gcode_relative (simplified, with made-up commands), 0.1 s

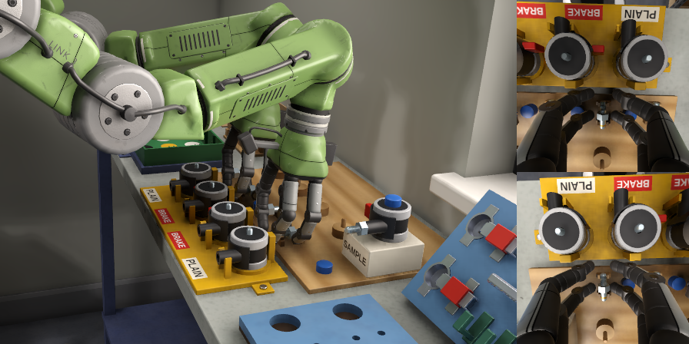R 422 -89 23, -17 0 -99, 1 100 0, 21, tips 18 -19 147, 18 18 146, -18 18 146, -18 -19 146. L 423 74 23, -18 0 -98, 0 100 0, 25, tips 18 21 146, 18 -20 146, -18 -20 146, -18 21 147. Base. Camera 60 -878 442, 35 86 -36, 93 -36 5

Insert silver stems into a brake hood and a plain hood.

T1 G91 G1 X0.0 Y0.0 Z0.0 A0.0 B0.0 C0.0 S19.1
T1 M100 (thumb) 0.0 4.1 -1.2
T1 M100 (index) 0.0 -2.5 -0.2
T1 M100 (middle) 0.0 -2.6 -0.2
T1 M100 (ring) 0.0 1.2 -0.1
T2 G91 G1 X0.0 Y0.0 Z0.0 A0.0 B0.0 C0.0 S22.6
T2 M100 (thumb) 0.0 -3.3 -0.2
T2 M100 (index) 0.0 3.5 -0.1
T2 M100 (middle) 0.0 2.4 -0.1
T2 M100 (ring) 0.0 -3.4 -0.1
